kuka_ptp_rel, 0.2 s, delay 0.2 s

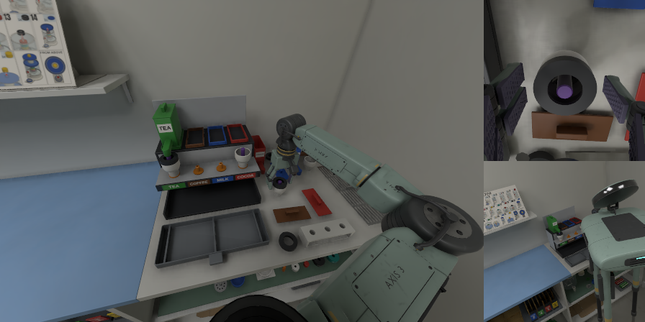R joints 53 97 -81 101 -82 97 -157, 730 -22 75, 0 0 -100, 43 -90 0, 78. Torso joints 605. Base. Head 13 38. Camera 240 20 547, 77 18 -62, 23 -97 0

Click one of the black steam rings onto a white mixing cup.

PTP_REL {A1 0.04, A2 0.06, A3 0.05, A4 0.11, A5 0.01, A6 0.02, A7 0.07}
GRIP(34.5)
